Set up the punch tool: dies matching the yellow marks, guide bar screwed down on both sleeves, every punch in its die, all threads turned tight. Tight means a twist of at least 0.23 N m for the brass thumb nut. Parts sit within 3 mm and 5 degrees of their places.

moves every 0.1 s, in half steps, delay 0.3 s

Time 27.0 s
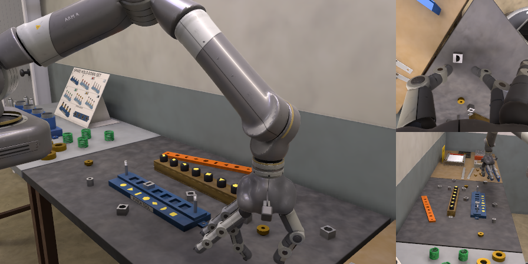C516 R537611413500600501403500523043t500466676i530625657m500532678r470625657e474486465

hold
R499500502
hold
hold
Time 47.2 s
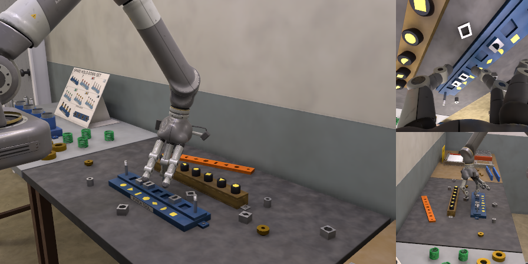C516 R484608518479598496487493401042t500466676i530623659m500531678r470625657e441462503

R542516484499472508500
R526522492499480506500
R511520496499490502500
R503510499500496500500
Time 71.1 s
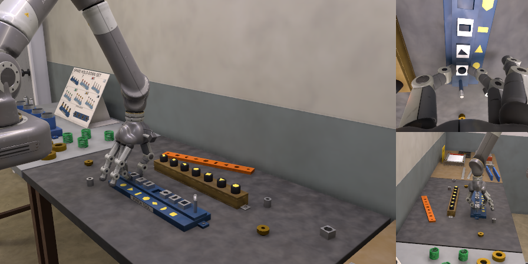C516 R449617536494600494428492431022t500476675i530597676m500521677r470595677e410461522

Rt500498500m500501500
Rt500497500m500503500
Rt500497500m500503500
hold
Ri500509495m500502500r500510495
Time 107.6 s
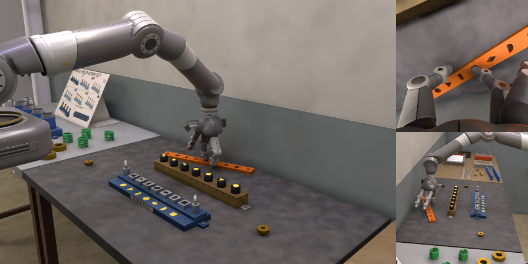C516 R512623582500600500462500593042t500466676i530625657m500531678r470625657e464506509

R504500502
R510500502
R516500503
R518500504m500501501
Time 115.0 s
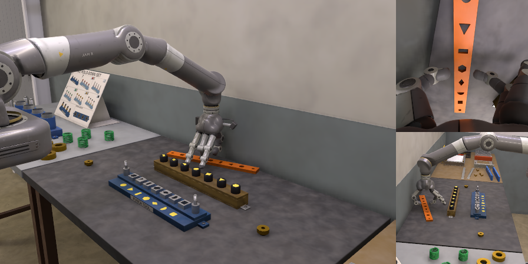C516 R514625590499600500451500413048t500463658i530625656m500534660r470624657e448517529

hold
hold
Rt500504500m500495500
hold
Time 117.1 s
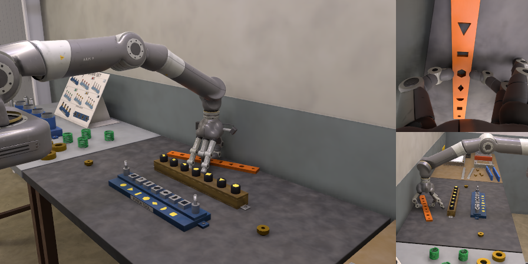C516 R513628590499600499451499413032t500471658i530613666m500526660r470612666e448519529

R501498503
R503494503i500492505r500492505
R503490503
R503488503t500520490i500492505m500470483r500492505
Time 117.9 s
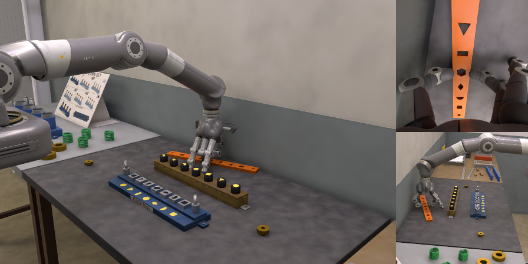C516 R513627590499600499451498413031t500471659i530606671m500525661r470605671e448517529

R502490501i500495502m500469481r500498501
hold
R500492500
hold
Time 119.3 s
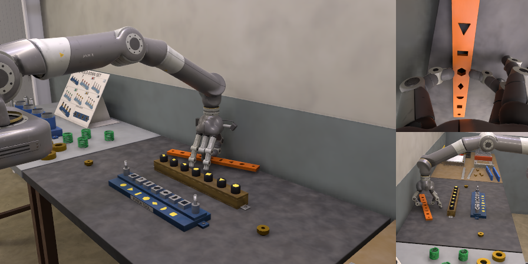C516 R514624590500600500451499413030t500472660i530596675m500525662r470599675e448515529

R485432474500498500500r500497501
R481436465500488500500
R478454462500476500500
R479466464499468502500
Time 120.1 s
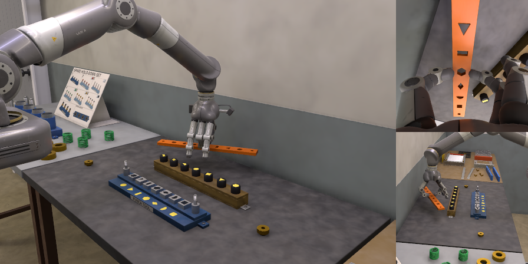C516 R508608580500600500472500404030t500471660i530594676m500525662r470595676e443488523

R481480465500464500500e501460474
R481482465500464500500
R481482465500464500500
R479484462497464501500
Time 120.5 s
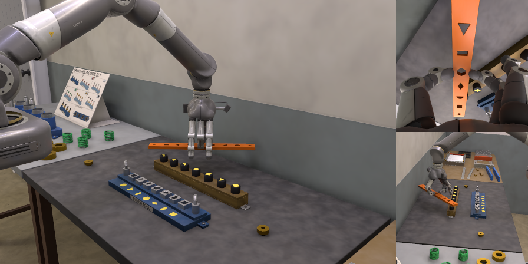C516 R504605572500600500500500400030t500471660i530594676m500525662r470595676e444479517

R479484464499464502500
R481484465500464500500
R481482463500466500500
R479482464499466502500
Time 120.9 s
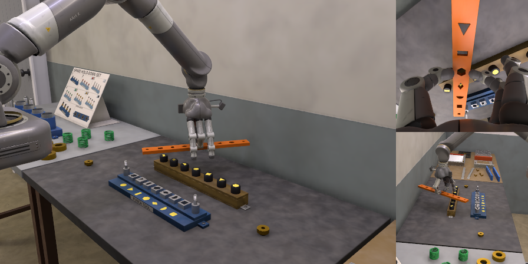C516 R499603565500600500529500404030t500471660i530594676m500525662r470595676e443472511

R481484465499464502500
R481484465500464500500
R481484463500464500500
R479484464499464502500
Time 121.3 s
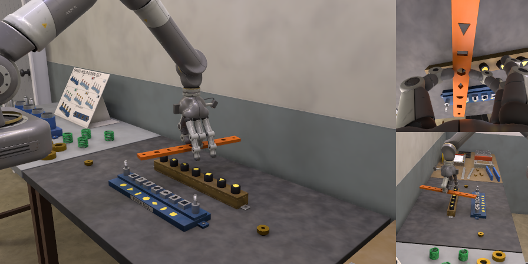C516 R495600557500600500554500416030t500471660i530594676m500525662r470594676e442465505

R479484464499464502500
R481484465500464500500
R481484463500466500500e500478465
R481484465500466500500
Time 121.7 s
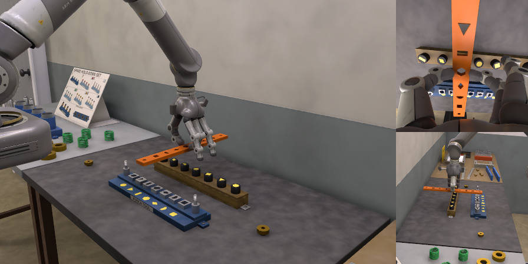C516 R490598548500600500578500437030t500471660i530594676m500525662r470594676e442460499

R481484465500464500500
R479484464499464502500
R481484465499464502500
R481484465499464502500
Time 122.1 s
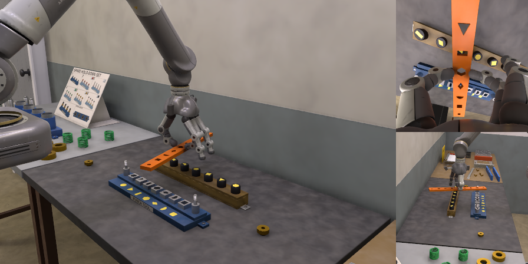C516 R486596540500600500592500461030t500471660i530594676m500525662r470594676e441455492

R481484465500466500500
R479484464500464500500
R479484462499464502500
R479486464499464502500
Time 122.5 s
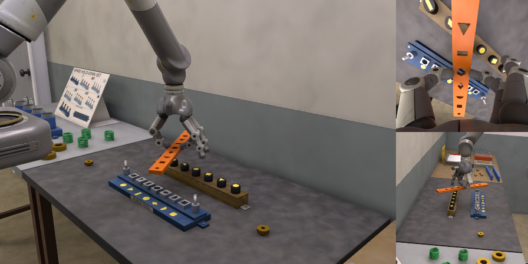C516 R482594533500600500599500485030t500471660i530594676m500525662r470594676e439450485

R481488463500464500500
R481492465500464500500
R481494465499466502500
R481498465499466502500
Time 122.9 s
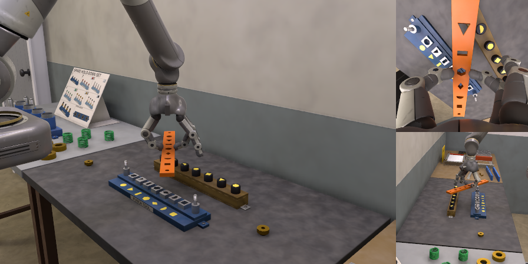C516 R478593525500600499599500514030t500471660i530594676m500525662r470594676e437447479

R481502463500464500500
R480510467500464500500
R484518473500464500500
R489526480499464502500e523512488
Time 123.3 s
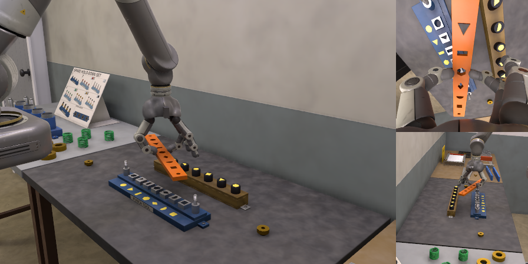C516 R474593518500600499592500540030t500471660i530594676m500525662r470594676e435444474

R491530485499466502500e527518494
R497524492500478500500e519516502
R497514497500490500500
R498506499
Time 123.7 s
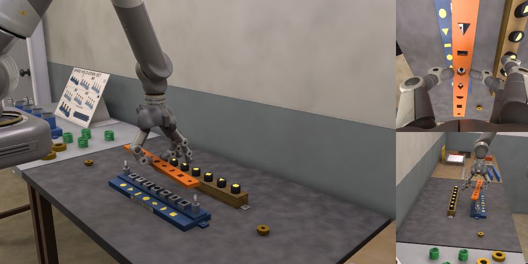C516 R471600513500600499577501564030t500471660i530594676m500525662r470594676e440447472

R498504499
hold
R499496502
hold
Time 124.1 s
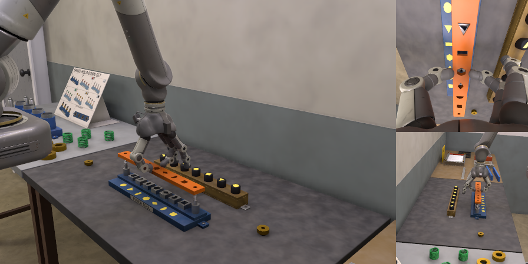C516 R471604512500600499574501567030t500471660i530594676m500525662r470594676e442449473

hold
hold
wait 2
R500496500501498498500
hold
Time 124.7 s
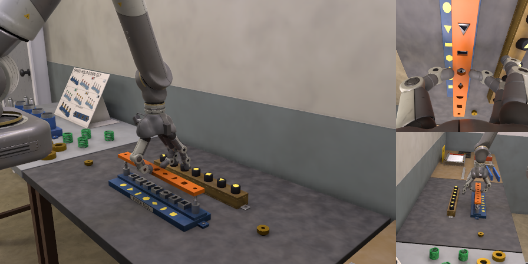C516 R471604513500600499574501567030t500471660i530594676m500525662r470594676e442449473

R499496497
R499498497498500499500
R498500499
R500502500
R500502500
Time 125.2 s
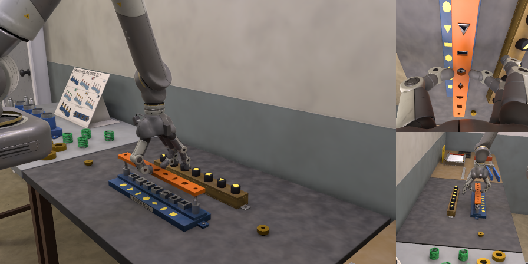C516 R471605512500600499573500568030t500471660i530594676m500525662r470594676e442449474

R498502499
R498504499
R498504499
R500500500
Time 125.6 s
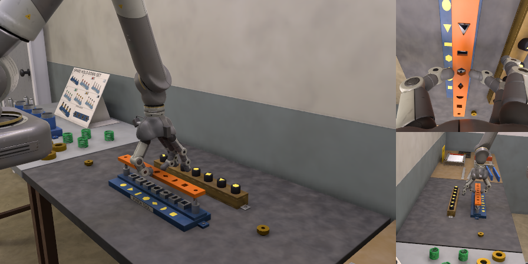C516 R471606512501600499573500568030t500471660i530594676m500525662r470594676e443450475

R500498500
hold
hold
hold
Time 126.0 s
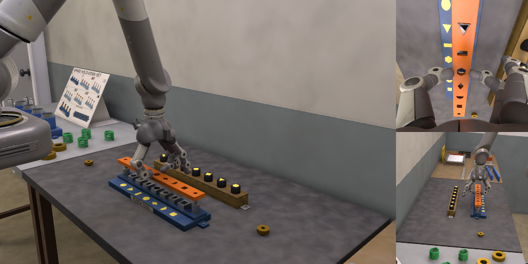C516 R471608513501600499573500568030t500471660i530594676m500525662r470594676e444451476

R500496500
R500500500
R498508499
R498512499
R498512499
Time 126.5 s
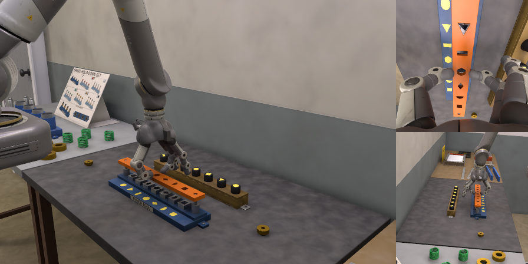C516 R471609513501600499573500568030t500471660i530594676m500525662r470594676e445452477

R500508500
R500504500
R500506500t500516491m500476487
Rt500506497m500491496
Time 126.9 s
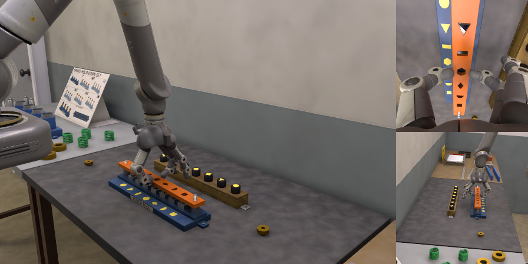C516 R471613512501600499574500568030t500471660i530594676m500525662r470594676e446454479

Rt500499500m500501500
Rt500498500m500502500
Rt500496500m500504500
Rt500495500m500505500
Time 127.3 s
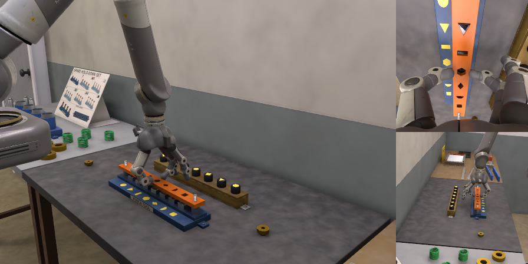C516 R471613513501600499574500568031t500471660i530594676m500525661r470594676e447454479

Rt500490500i500514492m500511499r500514493
Rt500494499i500520489m500508499r500517491
Ri500522487m500505499r500521488
Ri500514490r500518488
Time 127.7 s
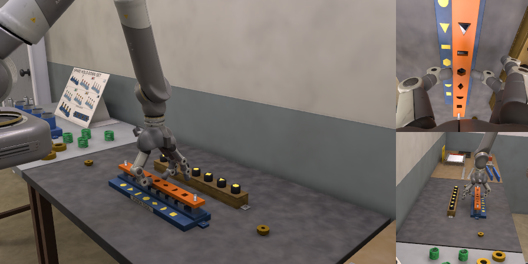C516 R471614512501600499573500568041t500466659i530596675m500530661r470596675e447455479

Rt500500499i500512491r500513490
Rr500508493
Ri500506495
Rr500503498
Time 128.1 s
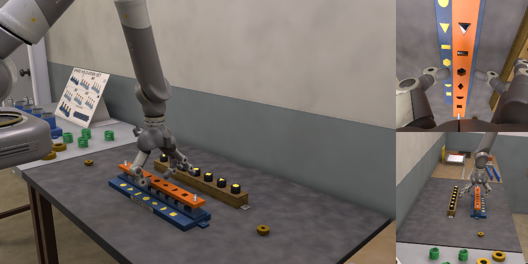C516 R471614512501600499573500568049t500463658i530618662m500535660r470620661e447455479

hold
hold
Rt500498503m500502502
Rt500491511m500514512
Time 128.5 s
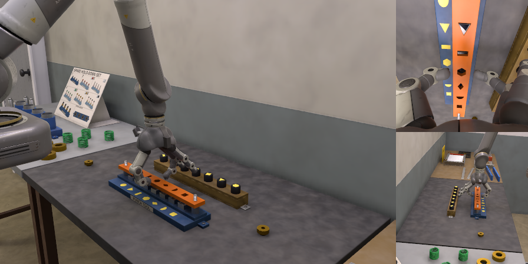C516 R471614512501600499573500568049t500463658i530624657m500535660r470625657e447455479

Rt500468520m500534519
Rt500452517m500542516
Rt500458509m500536507
Rt500471499m500523500
Rt500486497m500513498
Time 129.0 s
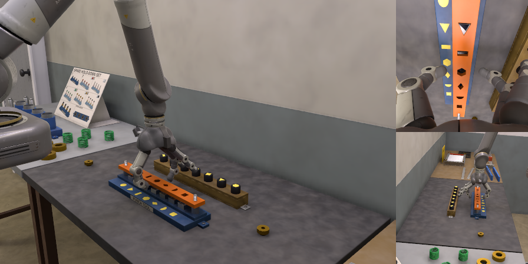C516 R471614512501600499573500568105t500437677i530624657m500566678r470625657e447455479

hold
hold
R500494500t500508500m500491500
R500482500t500512500m500488500
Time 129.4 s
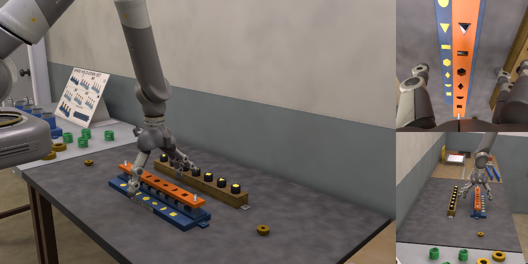C516 R471614512501600499573500568153t500407676i530624657m500590678r470625657e447455479

R504458495m500488500
R516438489t500509499m500489500
R537434475500496500500t500507499m500489500
R559444461500488500500t500507500m500489500
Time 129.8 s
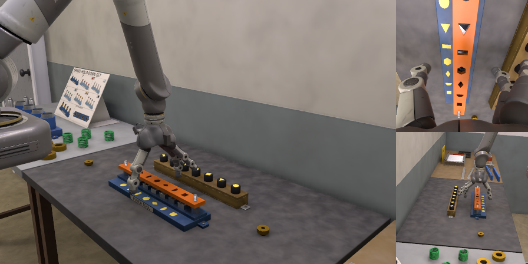C516 R471609512501600499573500568138t500418677i530624657m500578678r470625657e444452476

R577470451502470501500t500507500m500489500
R585494446501452503500t500507500m500489500
R587510442499442502500t500508500m500488500e549534439
R587518442500440500500t500508500m500488500e549540439
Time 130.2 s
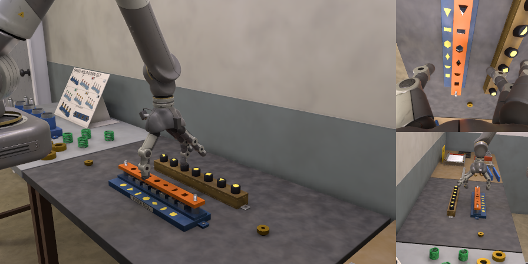C516 R485597503501600500561500579115t500427676i530624657m500564678r470625657e442447464

R586520444500440500500t500508500m500488500e547544444
R585518446500440500500t500509500m500488500e543544447
R586518444499440497500t500509500m500488500e539546447
R586520444499440497500t500510500m500488500e537550451
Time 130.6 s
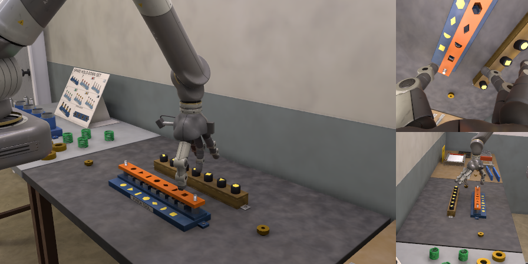C516 R505601491500600500519500598092t500435676i530624657m500550678r470625657e453456451

R586520444500442500500t500510500m500488500
R585518446500442500500t500510500m500495500
R583522445501440498500t500509500m500495500
R583526447501440498500t500511500
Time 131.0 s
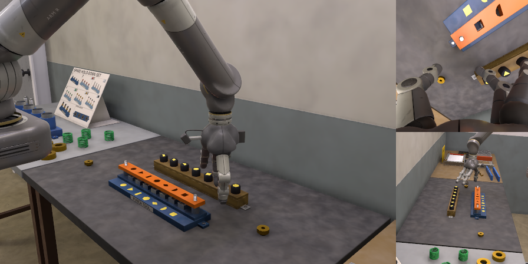C516 R521605480500600500479500598071t500444676i530624657m500538678r470625657e462468439

R574532452499446497500t500511500
R558536462499454497500t500512500
R534532478499470497500t500503499i500500501m500494499
R515526491499486497500t500510497i500495504m500483495r500495504
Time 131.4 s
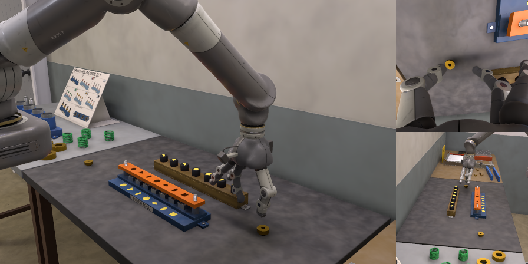C516 R539610468500600501439499579056t500455677i530624657m500534678r470625657e469482432

R504516500499494497500t500503499i500501500m500498499r500500499
Rt500504500i500501499m500505501r500501499
R500500500
hold
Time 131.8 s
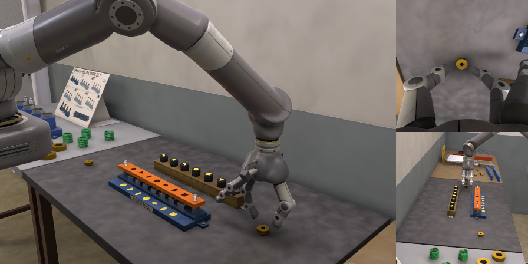C516 R544616465500600500428500569036t500464675i530622659m500523675r470622659e472489431

hold
R498508499499502502500
R498518499499504502500m500501500
R500528500500504500500
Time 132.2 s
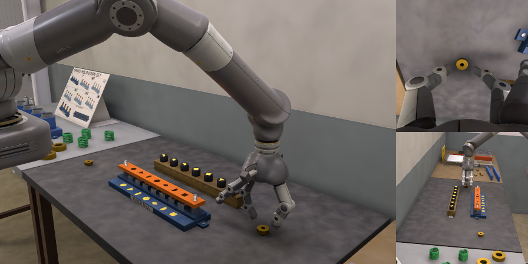C516 R544617465501600500428500569045t500464676i530624657m500533678r470625656e472488431

R500534500500504500500t500504500m500496500
R497528501t500512500m500488500
R499514502t500505500m500496500
Rt500504499i500498502m500495498r500498502
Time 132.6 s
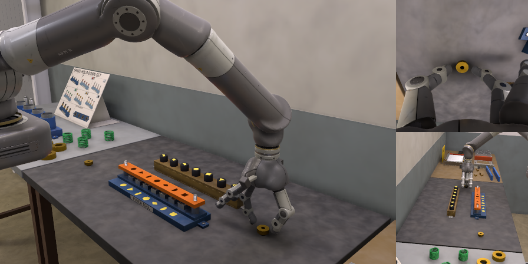C516 R544622465500600500430500571045t500465676i530625657m500533678r470625657e474492432

Rt500507498i500494505m500490497r500493506
Rt500509498i500493506m500486496r500493506
Ri500492506r500492506
Ri500492506r500492506
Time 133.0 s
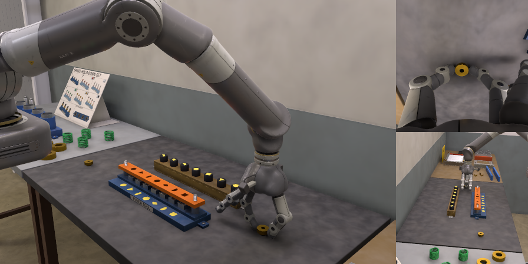C516 R544624465500600500430500571029t500472675i530623658m500524677r470623658e474493432

Rt500508498i500492506m500490497r500492506
Ri500492505m500489497r500492505
Ri500492505r500492505
Ri500492505r500492505
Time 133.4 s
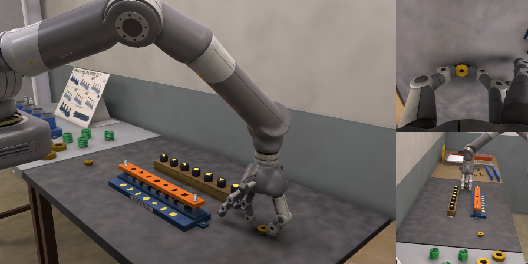C516 R544624465500600500430500571025t500474675i530613666m500522677r470613666e474493432

R500498500i500492505r500492505
R500492500i500492505r500492505
R498476499500498500500i500492504r500493504
R495456502500496500500e487474490
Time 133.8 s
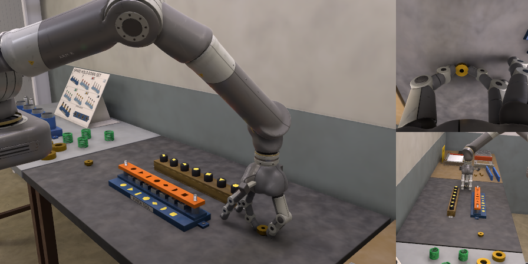C516 R544624465500600500430500571025t500474675i530604672m500522677r470604672e474493432

R480432506500492500500
R461418513502488501500i500497501
R437424523501486503500
R419444530499486502500
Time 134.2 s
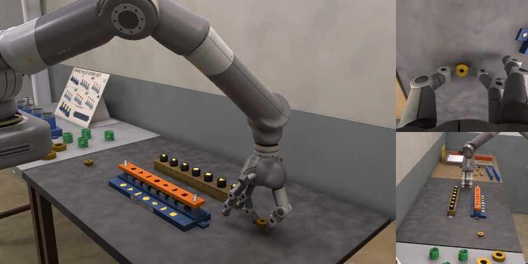C516 R542615465500600500428500569025t500474675i530596676m500522677r470598676e471487430

R408464534499486502500
R402478533501486503500
R399486534501488503500e463454499
R404492534501488503500
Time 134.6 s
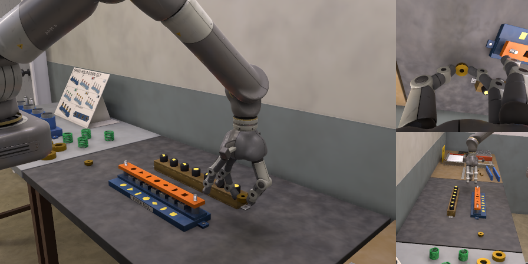C516 R523601472500600500420500560025t500474675i530594676m500522677r470598676e461470430

R417498529501488503500
R436504522501492503500
R463510514501496503500
R487512505
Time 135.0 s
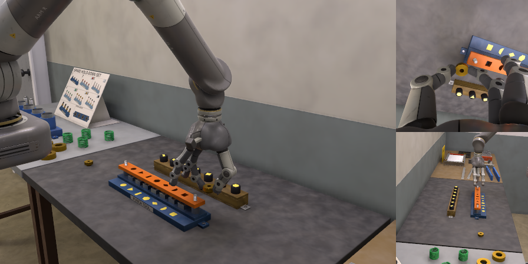C516 R505600478499600500415499553025t500474675i530594676m500522677r470598676e454461431

R497512501
R500508500
R500504500
R500502500
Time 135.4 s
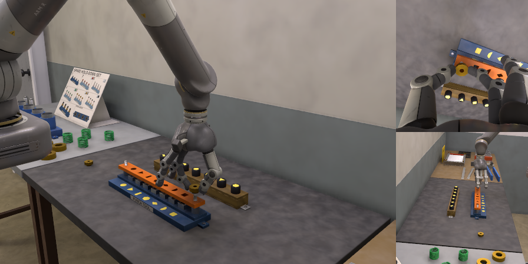C516 R500602480498600501414498551025t500474675i530594676m500522677r470598676e454460432

hold
hold
hold
hold
R500502500499498497500
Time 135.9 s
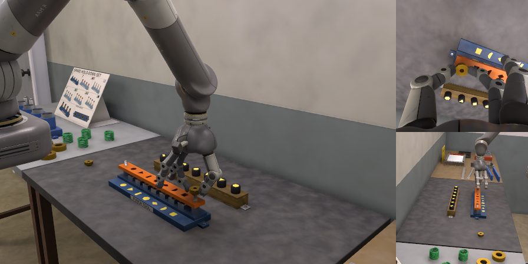C516 R500603480498600501414498551025t500474675i530594676m500522677r470598676e454461432

hold
R499502502
R500506500
R500510500
R500510500
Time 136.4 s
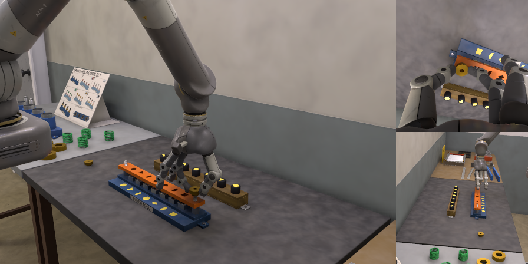C516 R500604480499600500414499551025t500474675i530594676m500522677r470598676e454461433

R500510500
R500508500
R500506500
R500506500
